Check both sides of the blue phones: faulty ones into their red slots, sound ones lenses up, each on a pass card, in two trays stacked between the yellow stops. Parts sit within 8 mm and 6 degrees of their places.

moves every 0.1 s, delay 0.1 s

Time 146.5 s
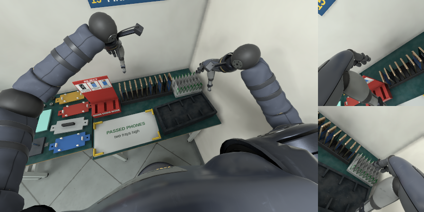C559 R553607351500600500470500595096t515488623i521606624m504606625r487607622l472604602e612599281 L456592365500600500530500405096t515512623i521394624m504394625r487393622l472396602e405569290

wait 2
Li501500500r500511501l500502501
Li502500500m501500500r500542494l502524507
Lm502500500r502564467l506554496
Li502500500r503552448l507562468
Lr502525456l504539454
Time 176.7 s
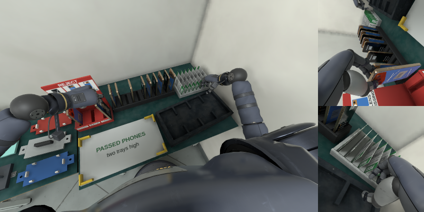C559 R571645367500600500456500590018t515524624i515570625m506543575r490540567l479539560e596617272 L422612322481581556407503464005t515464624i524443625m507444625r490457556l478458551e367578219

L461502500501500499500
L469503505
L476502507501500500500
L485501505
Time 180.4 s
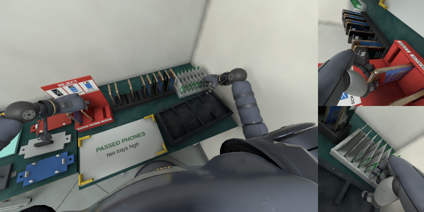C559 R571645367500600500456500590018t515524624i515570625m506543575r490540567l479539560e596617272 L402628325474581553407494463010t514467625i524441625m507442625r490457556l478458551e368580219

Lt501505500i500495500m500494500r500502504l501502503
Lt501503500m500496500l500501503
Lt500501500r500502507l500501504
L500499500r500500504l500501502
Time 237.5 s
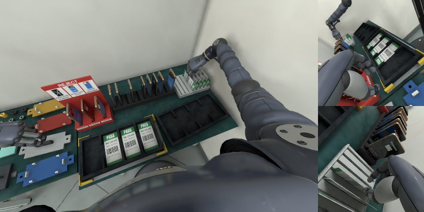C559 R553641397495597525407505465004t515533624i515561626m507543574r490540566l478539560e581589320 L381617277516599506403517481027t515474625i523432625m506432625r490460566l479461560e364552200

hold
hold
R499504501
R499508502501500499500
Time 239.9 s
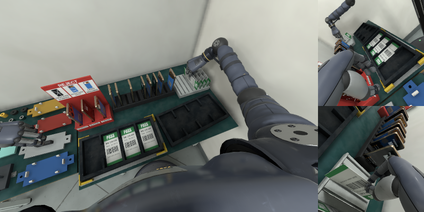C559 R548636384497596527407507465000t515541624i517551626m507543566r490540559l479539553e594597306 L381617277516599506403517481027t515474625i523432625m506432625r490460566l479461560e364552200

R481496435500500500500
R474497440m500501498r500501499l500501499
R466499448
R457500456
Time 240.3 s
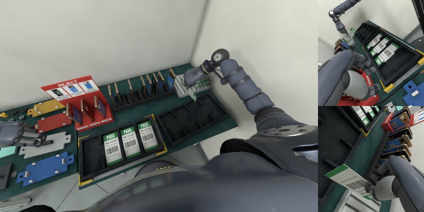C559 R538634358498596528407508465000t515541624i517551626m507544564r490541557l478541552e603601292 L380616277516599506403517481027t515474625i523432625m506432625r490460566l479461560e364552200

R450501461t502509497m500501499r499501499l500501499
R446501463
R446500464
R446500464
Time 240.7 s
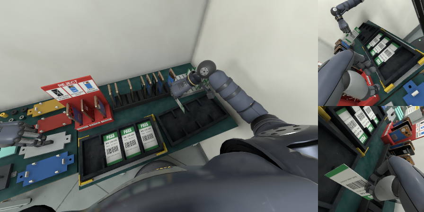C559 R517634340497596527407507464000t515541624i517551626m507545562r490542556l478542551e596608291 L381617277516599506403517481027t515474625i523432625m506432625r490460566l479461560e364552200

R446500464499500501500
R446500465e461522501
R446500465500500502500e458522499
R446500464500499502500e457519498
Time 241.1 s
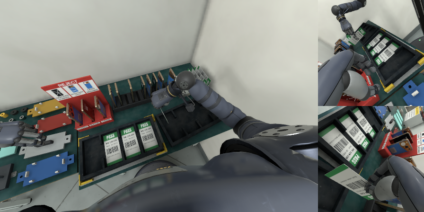C559 R494635325497596526407506464000t515541624i517551626m507545562r490542556l478542551e580617292 L381617277516599506403517481027t515474625i523432625m506432625r490460566l479461560e364552200

R447501464499499502500e455516497
R447500464e453514495
R446500464500500502500
R444500463500500502500e455505500
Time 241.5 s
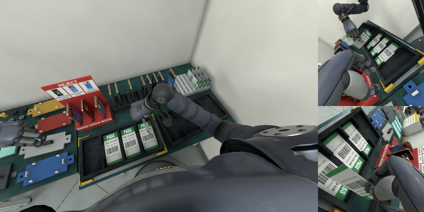C559 R471635309494596526407504464000t515541624i517551626m507545562r490542556l478542551e560623290 L381617277516599506403517481027t515474625i523432625m506432625r490460566l479461560e364552200

R443501461499500502500e454501502
R444501462
R446501464499500502500
R448500465e456494496
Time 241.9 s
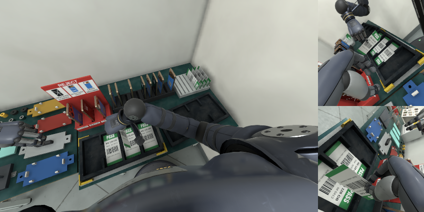C559 R447635293493597525407502464000t515541624i517551626m507545562r490542556l478542551e539623288 L381616277516599506403517481027t515474625i523432625m506432625r490460566l479461560e364552200

R450501466500500502500e461485511
R458503472e468480518
R467505479e474481516
R479505486499500501500e483487511
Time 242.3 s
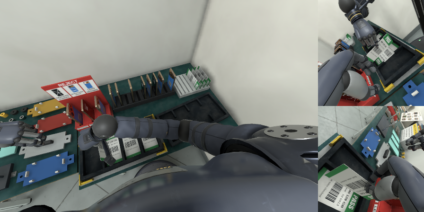C559 R427636280491596525407501464000t515541624i517551626m507545562r490542556l478542551e524616294 L381617277516599506403517481027t515474625i523432625m506432625r490460566l479461560e364552200

R489503493e491493506
R496501497e497497503
hold
hold
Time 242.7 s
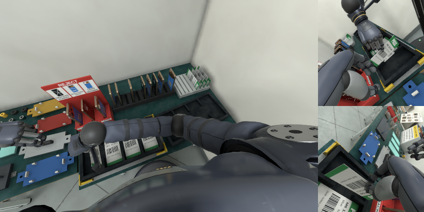C559 R422637276491596525407500464000t515541624i517551626m507545562r490542556l478542551e521614295 L381616277516599506403517481027t515474625i523432625m506432625r490460566l479461560e364552200

R501500501
hold
hold
R501502500499501502500e505501502
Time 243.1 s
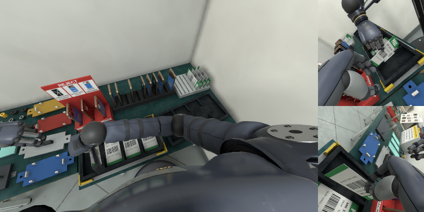C559 R422637277491597524407500464000t515541624i517551626m507545562r490542556l478542551e521614295 L381616277516599506403517481027t515474625i523432625m506432625r490460566l479461560e364552200

R502505501498502505500e512502504
R503508502497504509500e520504506
R504511502496505511500t503510497r500501500e525505506
R505515502497504509500e522504507
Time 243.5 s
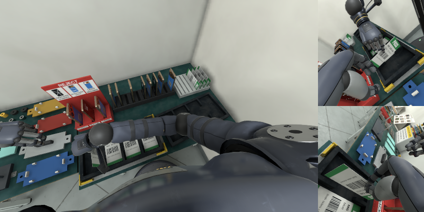C559 R423640277481596521406488469000t516541624i517551626m507545562r490542556l478542551e529616298 L381617277516599506403517481027t515474625i523432625m506432625r490460566l479461560e364552200

R505516502498502506500e517503503
R503513502
R502509501t502507497i501492497
Rt500502499i500497499
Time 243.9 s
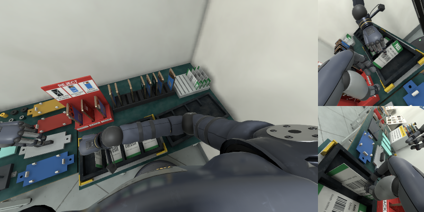C559 R424646278476595520406483471000t516541624i517551626m507545562r490543556l478542551e534617298 L381617277516599506403517481027t515474625i523432625m506432625r490460566l479461560e364552200

R499501500t500499500i500501500
R492505497t500498500i500502500
R484510494t500497500i500503500e485497498
R481512493t501496500i500504500e482493503
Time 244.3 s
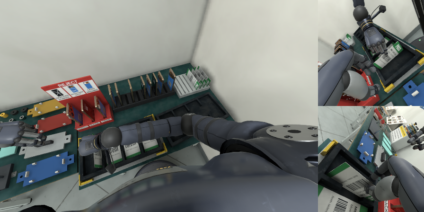C559 R421648276476595520406483471000t515538624i517554626m507545562r490543556l478542551e530616297 L380617277516599506403517481027t515474625i523432625m506432625r490460566l479461560e364552200

R482508494t500491501i499510500m500499505r500498503l501498503e481489506
R482503493i499508500m500499504r500497504l500499503e480488506
R482499493m500499508r500499505l501498506e480491501
R489498495t499499500i499502500m500500505r500500503l500499504e488496498
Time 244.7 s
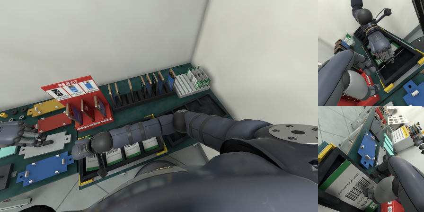C559 R413650273477595520406483471008t515530625i516562626m507544567r490540560l478540554e522612299 L381616277516599506403517481027t515474625i523432625m506432625r490460566l479461560e364552200

R496499498t500501500r500500502e496499498
Rm500500502r500500502l500500502
Rm500500502r500500502
R501499500r500500502l501500502
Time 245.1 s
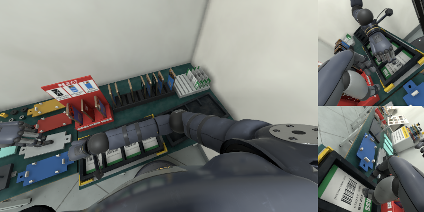C559 R412650273476595520406483471007t515531625i515563626m507544571r490541563l478540557e521612298 L381616277516599506403517481027t515474625i523432625m506432625r490460566l479461560e364552200

R502497501500501500500m499500502r500500502
R504493503499503500500t500496500i500503500r500500502
R511487511498507500500t500488500i500512500m500500502l500499501e509498508
R520481521497512500500t500480500i500520500m500500501e516494518
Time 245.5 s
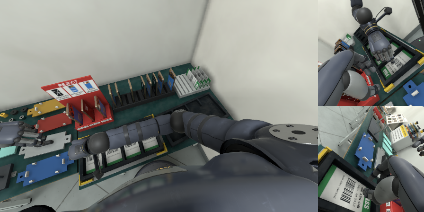C559 R414647275477595519405482476013t515527625i515566626m506544574r490541565l479539559e523612300 L381617277516599506403517481027t515474625i523432625m506432625r490460566l479461560e364552200

R530478533495518500500t500475500i500525500r500499501e526497518
R537478540493523500500t500473500i500526500e533503511
R541478544493526500500e535505507
R543479544493526499500t500490499
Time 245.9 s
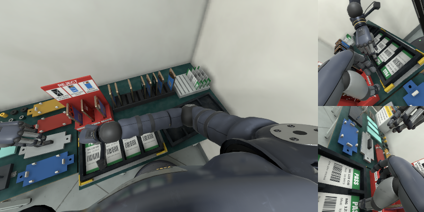C559 R429638291483597517402481508060t515496625i515598626m506544574r490540566l478539560e536612306 L381616277516599506403517481027t515474625i523432625m506432625r490460566l479461560e364552200

R543479545493526499500
R543479546493527499500
R543479546493527499500
R543479545493526499500
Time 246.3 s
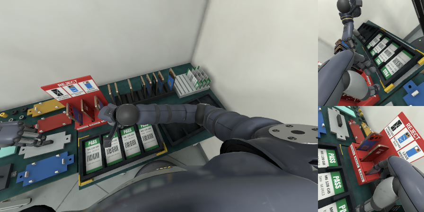C559 R447628310489599512413485547062t515494624i515600626m506544574r490540566l478539560e549612307 L381616277516599506403517481027t515474625i523432625m506432625r490460566l479461560e364552200

R543479545493526499500e521493508
R543481545493526499500e519491508
R540484544494525499500e517492507
R538489541494523499500
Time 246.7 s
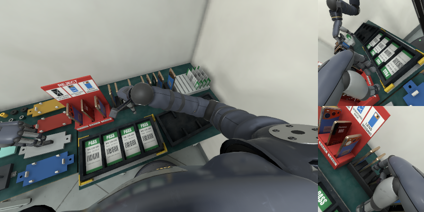C559 R465620329493600505436492577063t515494624i515600626m506544574r490540566l478539560e557609310 L381616277516599506403517481027t515474625i523432625m506432625r490460566l479461560e364552200

R538494540494521499500
R539498540495520499500
R539500540496515499500
R539501540497510499500
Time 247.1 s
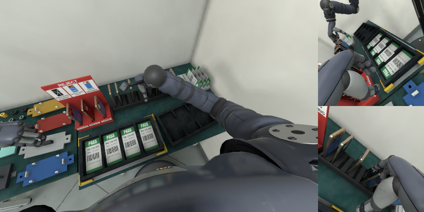C559 R481619346494600499460499592063t515494624i515600626m506544574r490540566l478539560e566607311 L381616277516599506403517481027t515474625i523432625m506432625r490460566l479461560e364552200

R539501541499505500500
R539502540
R539501540
R539501540
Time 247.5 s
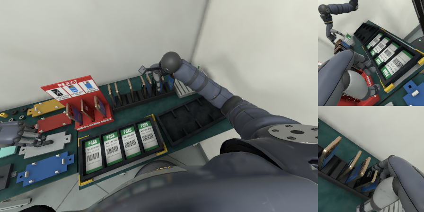C559 R498620363494600498464500593063t515494624i515600626m506544574r490540566l478539560e578603311 L381616277516599506403517481027t515474625i523432625m506432625r490460566l479461560e364552200

R539501540
R538502539
R534501536
R529501531
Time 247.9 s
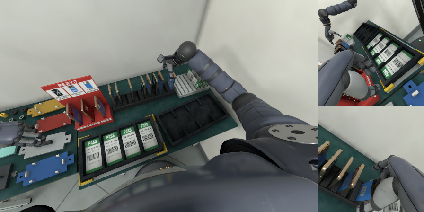C559 R514620380494600498464500593063t515494624i515600626m506544574r490540566l478539560e586598311 L381616277516599506403517481027t515474625i523432625m506432625r490460566l479461560e364552200

R521500521
R512500511
R504500504
R501500501
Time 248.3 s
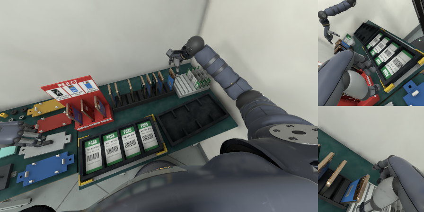C559 R520620386494600498464500593063t515494624i515600626m506544574r490540566l478539560e587596312 L381616277516599506403517481027t515474625i523432625m506432625r490460566l479461560e364552200

hold
hold
R500504500
R500510500499501500500
R499517500
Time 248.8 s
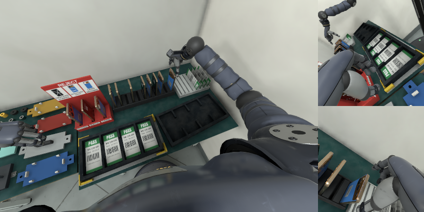C559 R520622386494600498464500593063t515494624i515600626m506544574r490540566l478539560e587596311 L381616277516599506403517481027t515474625i523432625m506432625r490460566l479461560e364552200

R498520500t500504500i500499500
R498518499t500505500i500498500
R499513499t500505500i500498500
R500507499t500504500i500497500
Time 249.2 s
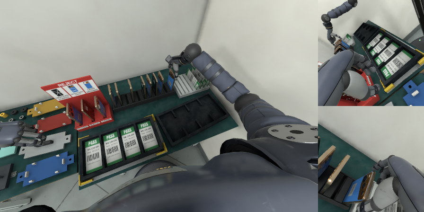C559 R519630386494600497465501594057t515499624i515597626m506544574r490540566l478539560e587599309 L381616277516599506403517481027t515474625i523432625m506432625r490460566l479461560e364552200

Rt500505500i500497500
R500500500t500505500i500497500
Rt500505500i500497499
Rt499500500i500497499
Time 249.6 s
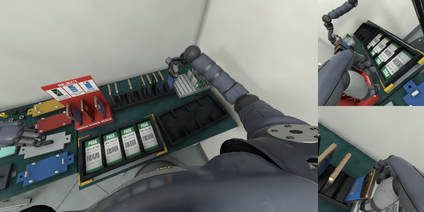C559 R519630386494600497465500594051t515503624i515594626m506544574r490540566l478539560e587600309 L381616277516599506403517481027t515474625i523432625m506432625r490460566l479461560e364552200

Rt500503500i500499500
Rt500513500i500491501m500500498r500501498l501501498
Rt501522499i500483501m500500497r500500497
Rt501523499i501478501m500500497l501501497
R501497501t501524498i501476500m500500497r500500497
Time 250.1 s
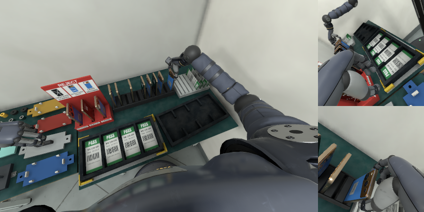C559 R519630386494600497465501594048t515505624i515593625m506544572r490540564l479539558e586600309 L381616277516599506403517481027t515474625i523432625m506432625r490460566l479461560e364552200

R501492501m500500497r500500497l501500498
R501482500m500500497r500500497l500500498
R502474499m500500497r500500497l500500498
R504470494
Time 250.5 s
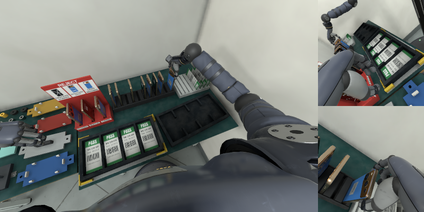C559 R520625386494600497465500594048t515505624i515592626m506544568r490540561l479540555e587597311 L381616277516599506403517481027t515474625i523432625m506432625r490460566l479461560e364552200

R507472486m500500497r500501497l500501498
R512481472
R514491458m500500497r500501498l500501498
R509497452500497500500
